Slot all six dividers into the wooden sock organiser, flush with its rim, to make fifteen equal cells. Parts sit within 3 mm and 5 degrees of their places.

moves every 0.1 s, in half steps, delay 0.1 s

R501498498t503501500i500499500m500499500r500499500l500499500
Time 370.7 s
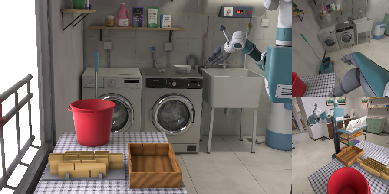C512 R587557761427566516525504597096t515488623i521606624m504606625r487607622l472604602e681571749

Rt500516501m500485500r500490501l500488506
Rt498525502i501485504m500481501r499481503l498484507
R499500496t498541501i502480504m499485502r497480502l496483506
Rt500532500i501480503m499488502r497481500l497482505
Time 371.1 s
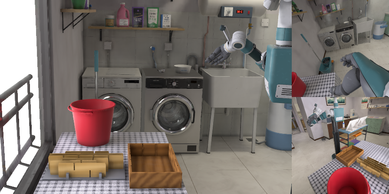C512 R587557761427566516525504597071t515507625i522597627m504591626r487592624l471591609e681571749

Ri500480501m499488502r499481499l499482503
Ri499480499m500487500r501481497l502483501
Ri499482498m501486499r502482496l504484500
Ri499488498m501486499r503483494l505484498
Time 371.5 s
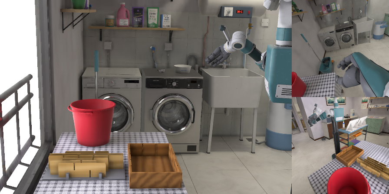C512 R587557761427566516525504597023t515534625i522569628m503576628r485568622l469569612e680571749

Ri499493498m501486498r503484493l506485497
Rm500490498r502484492l506485496
Rr502485491l506486494
Rr502486489l505486493
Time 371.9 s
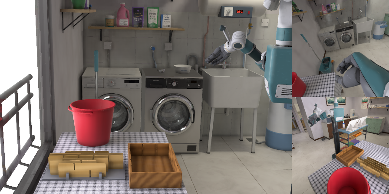C512 R587557761427566516525504597010t515534625i521560626m504560626r488546613l477549609e680571749

Rr502487489l505489493
Rr502489488l505492493
Rr501490487l504495495
R501498496r501491486l503496495
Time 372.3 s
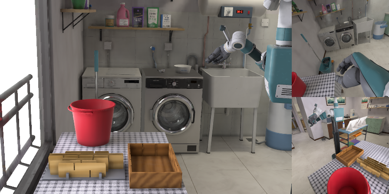C512 R587557761427566516525504597009t515535625i521560626m504559625r491530599l481534599e680571749

Rr501494488l503497495
Rr500497491
R501498496r500499493l503499496
Rr500500493l503499496
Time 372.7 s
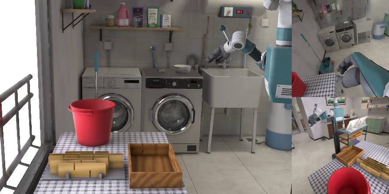C512 R587557761427566516525504597009t515535625i521560626m504559625r492524585l482530594e680571749

Rr500501494l503499496 B501500501
Rr500501494l503499496 B507501506
Rr500501494l502500496 B517503514
Rr500502494l502500496 B530505525
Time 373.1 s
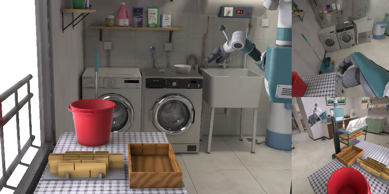C512 R585557760426566516524504597010t515534625i521560626m504559625r492525577l482528588e679571749

Rr499502495l502500495 B541507534
Rr499502495l503500495 B549509541
Rr499503495l502500495 B554510545
Rr500503496l502500495 B557511548
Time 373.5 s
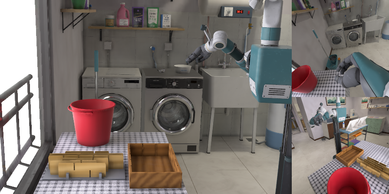C512 R555557753425566508514504599010t515534625i521560626m504559625r491528570l483527582e653571751

Rr500503496l502500495 B557511548
Rr499503496l502500495 B554510546
Rr499503496l502501495 B548509541
Rr499504496l501501495 B541508534
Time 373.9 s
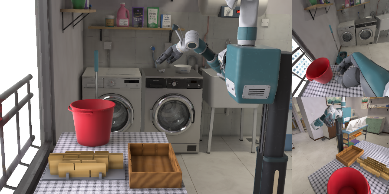C512 R516557738425566498501504600010t515534625i521560626m504559625r491532564l483527576e614571749

Rr499504497l501501495 B531506525
Rr499504497l501501495 B519503516
Rl501501495
Rl501502495
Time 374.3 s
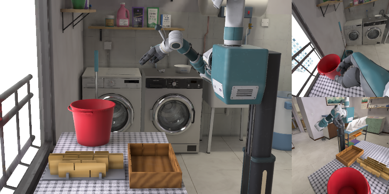C512 R497557728425566493494503600010t515534625i521560626m504559625r490537559l482528570e591572745

Rl501502496
Rl501502496
Rl500502496
Rl500502496
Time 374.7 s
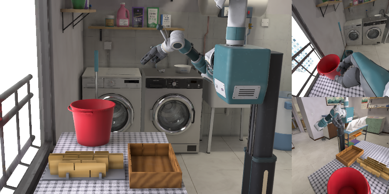C512 R499557729425566493494504600010t515534625i521560626m504559625r490538559l482530564e591571745

Rl500502496
Rl500503496
Rl500503496
Rl500503497
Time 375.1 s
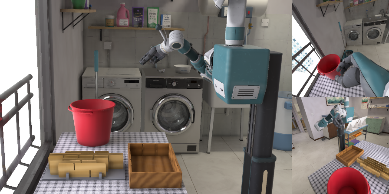C512 R498557728425566493494504600010t515534625i521560626m504559625r490538559l480533559e591571745

Rl500503497
Rl500503497
R499502496501498498500
R497508497501496496500
R493516496502492491500e501510496
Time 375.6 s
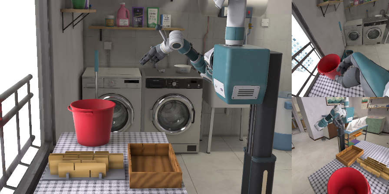C512 R498557728426567493494503600010t515534625i521560626m504559625r490538559l479537555e591571745

R490522495500488487500e498516494
R488526493501484483500e497516497
R487534491501480481500e496516495
R484540490502476479500e494518494
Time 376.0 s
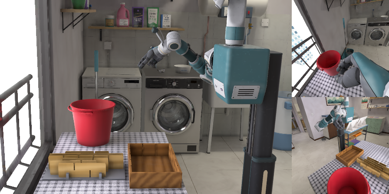C512 R496562728432572488486504599010t515534625i521560626m504559625r490538559l479537555e590573745

R482544489501470477500e493522492
R481550485501466477500e493522490
R480554481501462475500e489524491
R478558477503458474500e487524491
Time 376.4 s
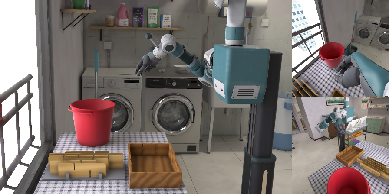C512 R493571725448582476467507594010t515534625i521560626m504559625r490538559l479537555e588576744

R478560475501452477500e484524490
R477564472499448477500e484526488
R477566467500444479500e479528487
R476566461499442484500e477528486
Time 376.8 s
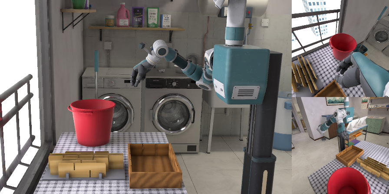C512 R489586719478590462436516575010t515534625i521560626m504559625r490538559l479537555e584580742

R477568459498438486500e474528485
R478566456499434490500e472526483
R477566453498432494500e472526483
R474564449498432501500e468526483
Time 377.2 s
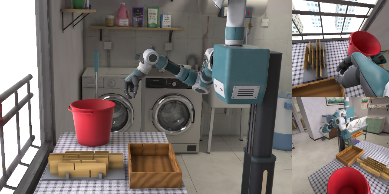C512 R485600710505591458411523540010t515534625i521560626m504559625r490538559l479537555e578585739

R474564447495432506500e465524481
R474562447495432510500e465522481
R474560447496434514500e463520480
R471558446497434518500e461518481
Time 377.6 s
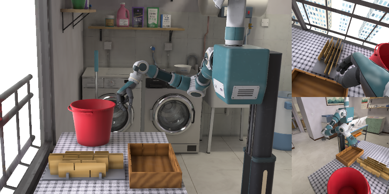C512 R479613700521590462402520493010t515534625i521560626m504559625r490538559l479537555e571589736

R469558445496436522500e458514479
R467556447495440525500e459510481
R467554447496442528500e458510479
R467552452499446530500e456508480
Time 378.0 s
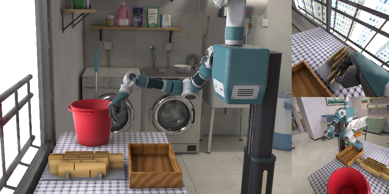C512 R472625689523592469413505451010t515534625i521560626m504559625r490538559l479537555e562592732

R465550452500450534500e456504480
R464548457500452535500e457500482
R463546461502456535500e457498482
R462542465504460534500e459496481
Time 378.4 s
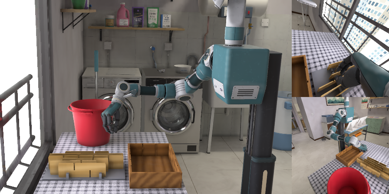C512 R464636680511596475437487423010t515534625i521560626m504559625r490538559l479537555e553593728

R464540469505462536500e459496481
R463536474507464538500e461494481
R463532480509468535500e463492482
R464528484509472535500e464490484
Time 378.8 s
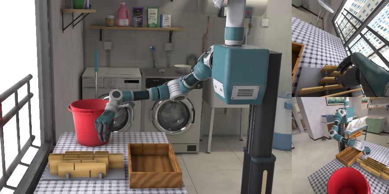C512 R455644674493598479464478409010t515534625i521560626m504559625r490538559l479537555e545592724

R465526490510474533500e466490485
R467524493512476532500e468488485
R466520498513478529500e470488484
R468516499513480528500e473488485
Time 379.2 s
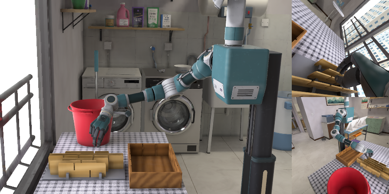C512 R447650672474595483486479403010t515534625i521560626m504559625r490538559l479537555e538590721

R471512500512482526500e475490487
R474510504513486523500e478490488
R476506505512488519500e480490489
R481504506510490518500e483492491
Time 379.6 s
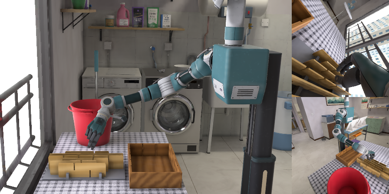C512 R440652673460591487501486401010t515534625i521560626m504559625r490538559l479537555e533587718

R485504505508490514500e487494491
R489502503507492510500e489496491
R492500502504496507500e489498493
R496498501504498505500
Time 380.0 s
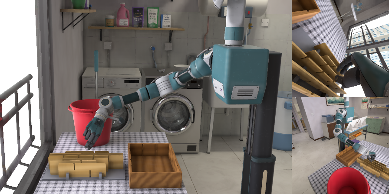C512 R436653675452587489508492401010t515534625i521560626m504559625r490538559l479537555e530586717

hold
hold
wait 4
R506498498
hold
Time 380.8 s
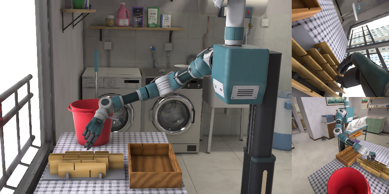C512 R435653675451587490509493401010t515534625i521560626m504559625r490538559l479537555e530585717

hold
hold
R494518500
R486534502
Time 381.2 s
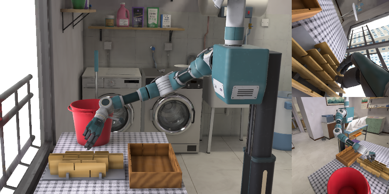C512 R435653675451587490509493401010t515534625i521560626m504559625r490538559l479537555e530585717

R490530501
R498510499
hold
hold
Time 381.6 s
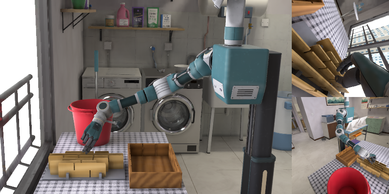C512 R433658675451587490509493401010t515534625i521560626m504559625r490538559l479537555e527588712

hold
hold
R501508498500498500500
R502518499
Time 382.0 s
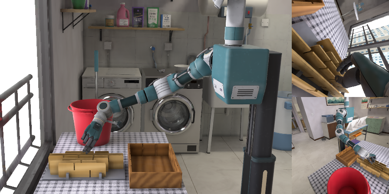C512 R433658675451587490509493401010t515534625i521560626m504559625r490538559l479537555e528588712

R502526499
R502528499501500502500
R504528499
R504524499
